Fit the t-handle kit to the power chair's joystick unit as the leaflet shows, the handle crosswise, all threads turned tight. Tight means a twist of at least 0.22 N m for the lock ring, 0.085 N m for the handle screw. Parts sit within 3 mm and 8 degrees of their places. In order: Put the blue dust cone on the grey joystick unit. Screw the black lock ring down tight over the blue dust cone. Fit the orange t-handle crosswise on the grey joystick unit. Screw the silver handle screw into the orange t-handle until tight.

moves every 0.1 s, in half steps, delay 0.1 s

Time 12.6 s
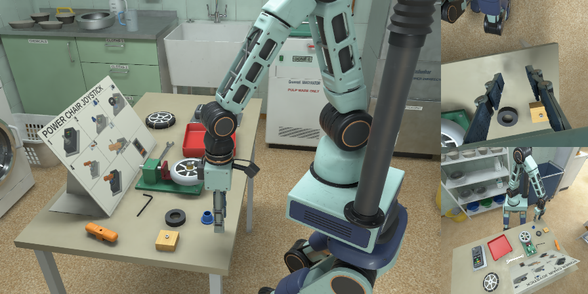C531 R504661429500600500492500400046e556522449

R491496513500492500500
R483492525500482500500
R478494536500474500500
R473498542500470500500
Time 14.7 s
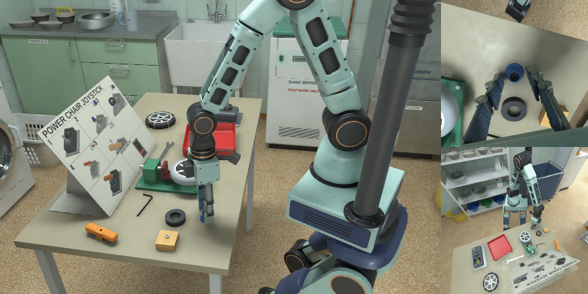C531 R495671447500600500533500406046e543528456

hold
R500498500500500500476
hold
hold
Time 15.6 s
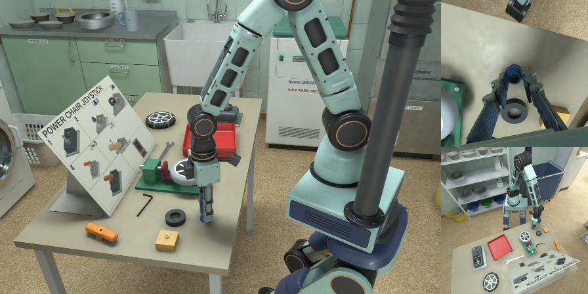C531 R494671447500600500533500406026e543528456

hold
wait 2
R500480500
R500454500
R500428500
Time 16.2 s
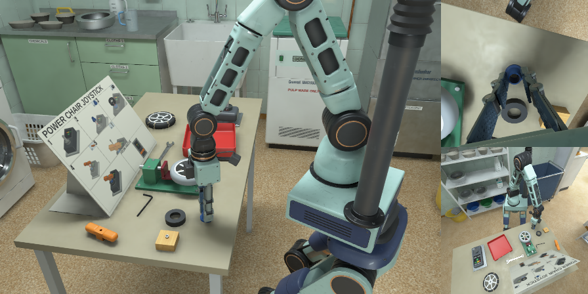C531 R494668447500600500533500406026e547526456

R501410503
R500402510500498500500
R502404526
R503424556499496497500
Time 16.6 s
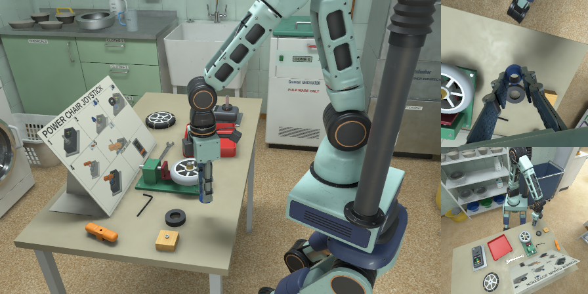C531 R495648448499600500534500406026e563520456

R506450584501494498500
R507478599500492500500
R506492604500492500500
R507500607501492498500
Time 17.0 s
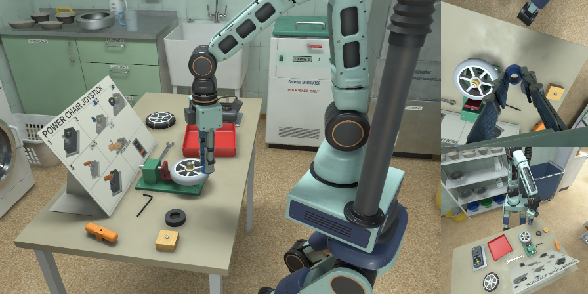C531 R496639467500600499538499408026e569519459

R508502605503492499500
R508500605502490501500
R507500607502492501500
R507502607503492499500
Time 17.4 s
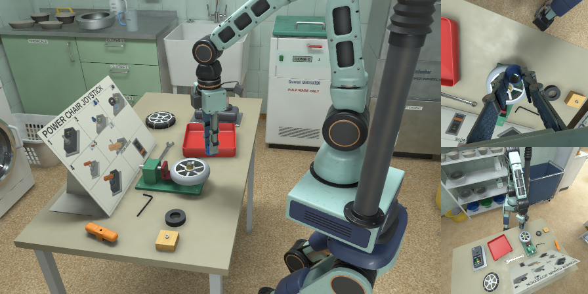C531 R498638490500600499544499410026e566520464

R508500605503492499500
R508500605502492501500
R508500605502492501500
R508500605502492501500
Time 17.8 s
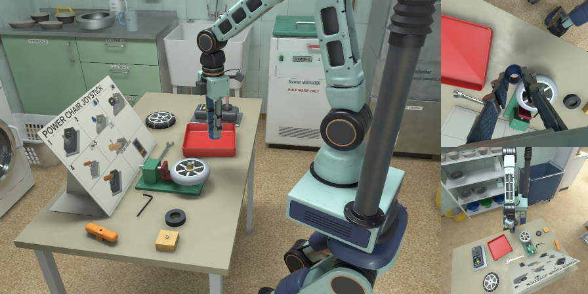C531 R501639513500600499550499413026e561522471

R508500605502492501500
R508500605502492501500
R508500605503492499500
R508500605503492499500
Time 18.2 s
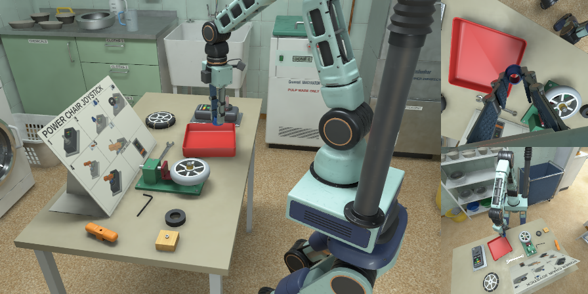C531 R503639536500600499555500417026e555527482

R506500604502492501500
R508500605502492501500
R508500605502492501500
R508500605502492501500
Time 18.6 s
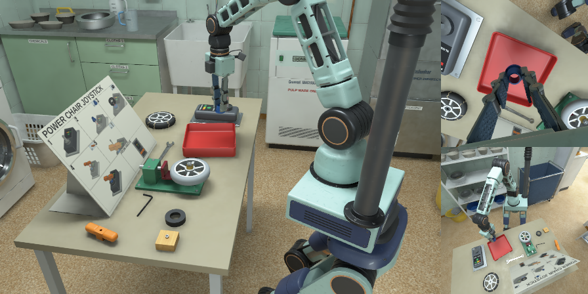C531 R505639559500600499560499420026e551534496

R506502604502492501500e480546561
R508502605502492501500
R508500605502492501500
R510502602502492501500
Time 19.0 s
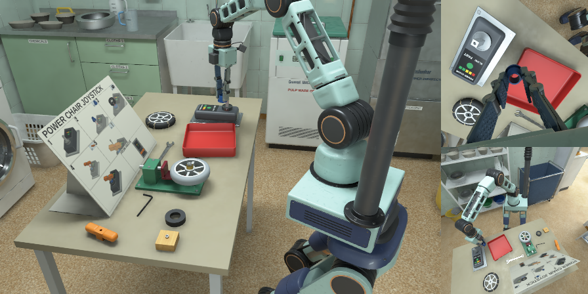C531 R507639582500600499565499424026e548546510

R509504593502492501500
R506512569
R503518546
R500512522
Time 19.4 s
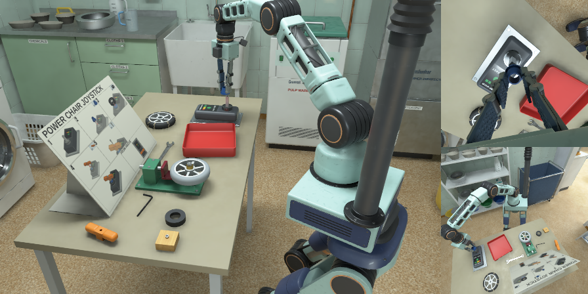C531 R509641599500600499569499427026e547559522

hold
hold
hold
hold
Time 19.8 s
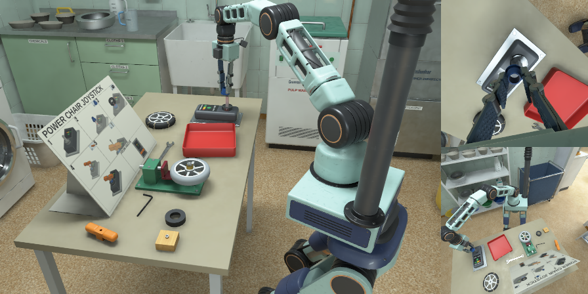C531 R509642601500600500569500427026e547560522

R502502497
R503502495
R506502495
R506502495
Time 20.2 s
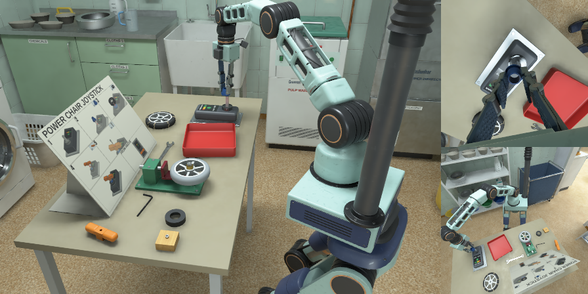C531 R510642600500600500569500427026e547559522

R506504495
R505504496
R504504498
R501504498
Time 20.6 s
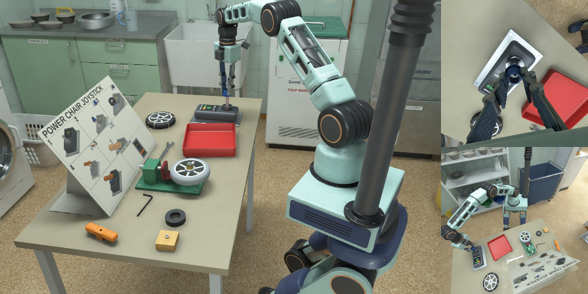C531 R511643599500600500569500427026e548557521

R500506500
R500508500
R500510500
R500510500
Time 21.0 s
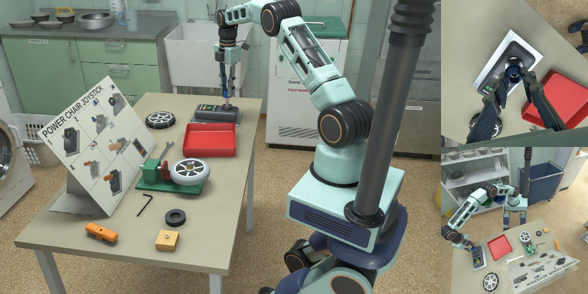C531 R511645599500600500569500427026e548557521

R500512500
R500512500
R500510500
R500510500
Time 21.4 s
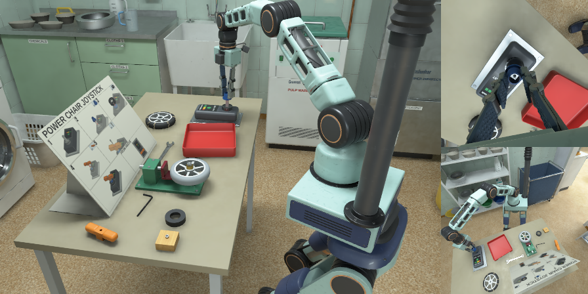C531 R511647599500600500569500427026e548558522

R500510500
R500510500
R500510500
R500510500
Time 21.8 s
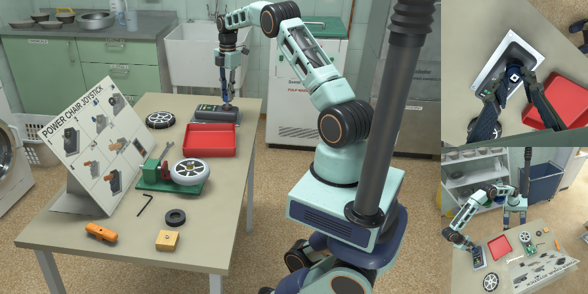C531 R511649599500600500569500427026e547559522

R500510500
R500510500
R500510500
R500510500
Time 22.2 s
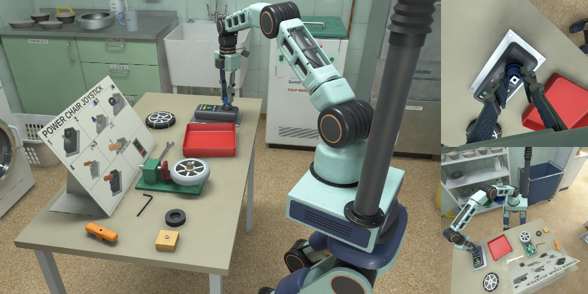C531 R511652599500600500569500427026e547559522

R500510500
R500510500
R500512500
R500512500
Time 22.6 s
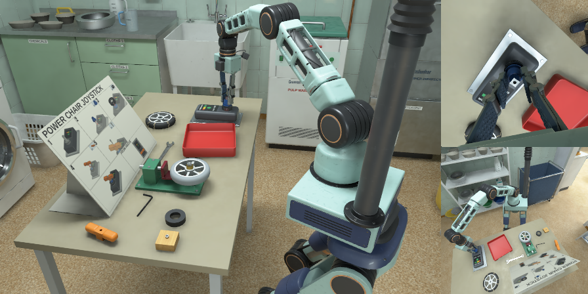C531 R511654599500600500569500427026e547560523

R500510500
R500508500
R500506500
hold
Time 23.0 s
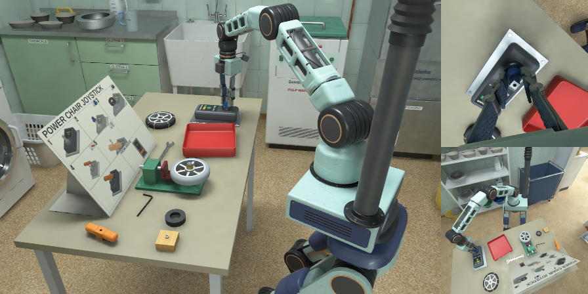C531 R511655599500600500569500427026e547561523

hold
R500502500500500500515
hold
R500502500
hold
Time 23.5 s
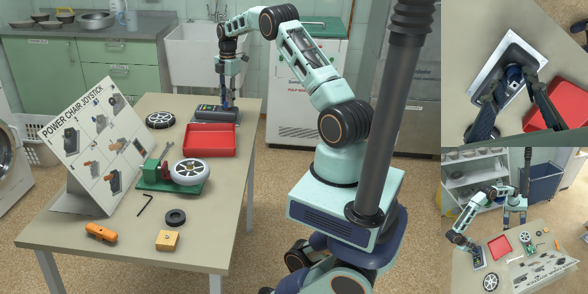C531 R511656599500600500569500427042e547561523

hold
hold
R500478500
R499454497500500500532
R494436477500498500500
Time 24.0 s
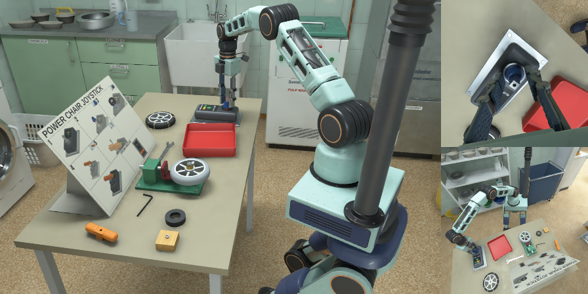C531 R511653599500600500569500427042e547559522

R490436452500496500500
R480458423501494498500
R476484401501492498500
R473498391498492499500
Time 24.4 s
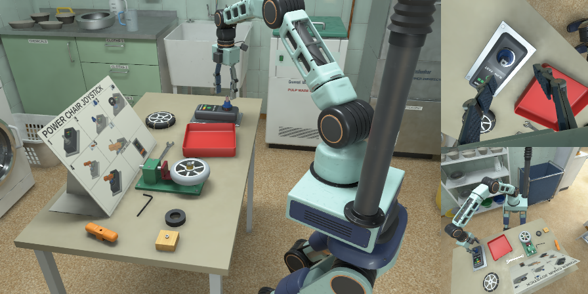C531 R508642586500600501571500430074e548545510

R474500393498492499500e499452434
R474502393498492499500e499456434
R474500393498492499500
R477498392498492499500
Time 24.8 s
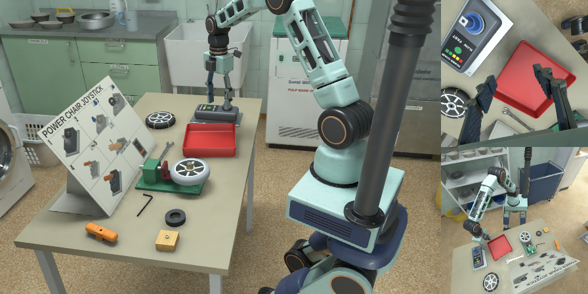C531 R502642563500600501575500434074e549535496

R475500391498492499500
R474500393498492499500
R474500393497492501500
R474500393497492501500
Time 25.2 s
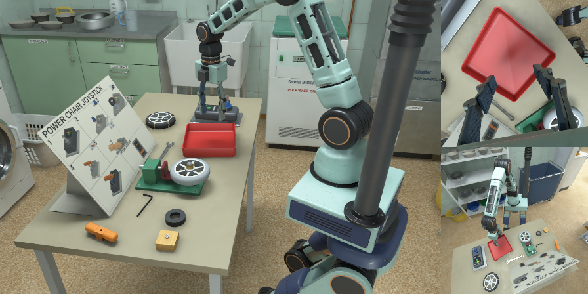C531 R496642539500600501579500439074e551529484

R474500393500492500500
R474500393500492500500
R476500394498494499500
R475500391498494499500
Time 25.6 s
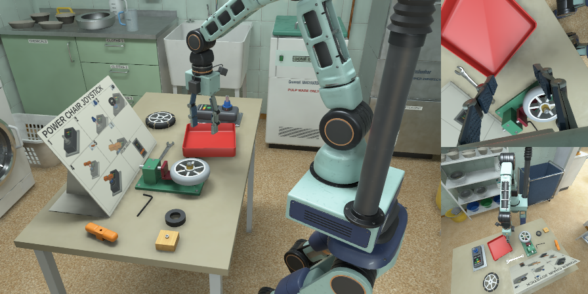C531 R490642516500600501582501443074e553525474

R475500391498492499500
R474498393498492499500
R474500393497492501500
R475500391497492501500
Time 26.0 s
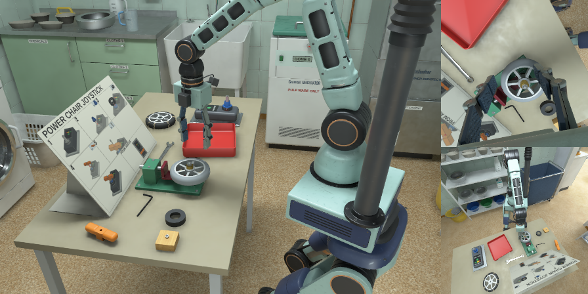C531 R484642492500600501585500448074e553524468

R476500394500492500500
R474502393500492500500
R474504393497492501500
R475518395497492501500
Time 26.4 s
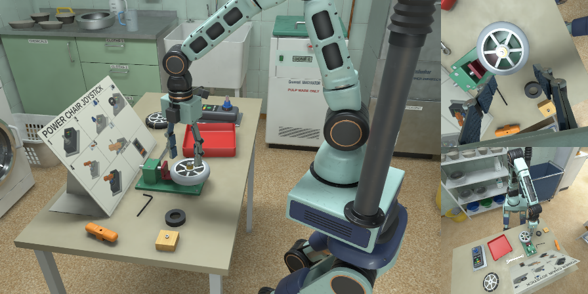C531 R478642468500600501588500453074e551524462

R479536403
R483560423500496500500
R487576445e446528480
R491570467e454526486
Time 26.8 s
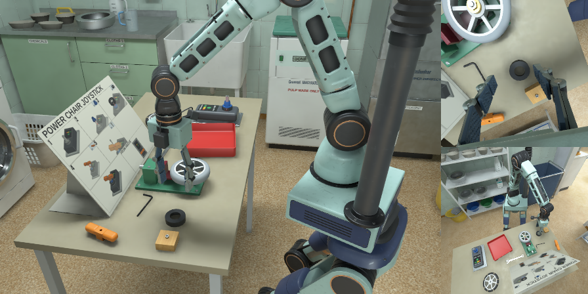C531 R473652449501600501590500457074e540529458

R495550479497500501500e468518493
R498524492
R499508497
hold
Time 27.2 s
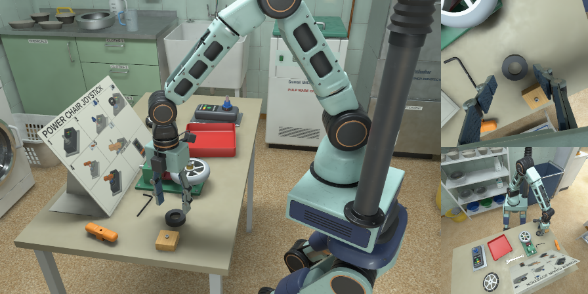C531 R472661446501600500590500457074e536532457

hold
R502512501
R503526502
R503534502
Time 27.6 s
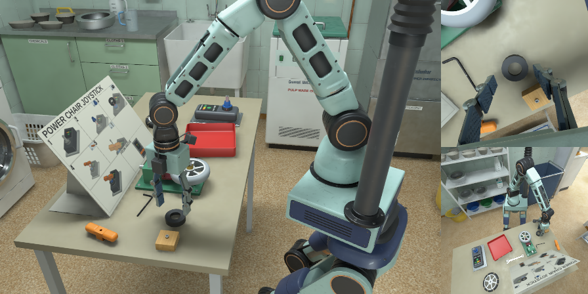C531 R472664446500600500590500457074e534532457

R502536501
R500534500
R500530500
R500516500
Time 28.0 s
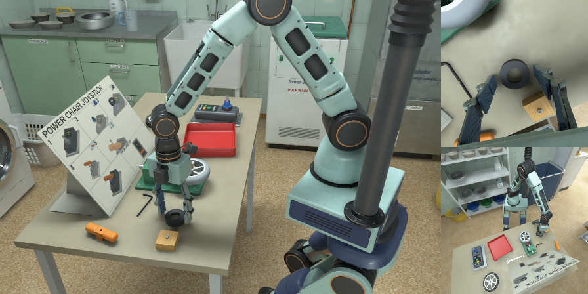C531 R473671446500600500590500457074e530536457

hold
hold
R500500500500500500474
hold
hold
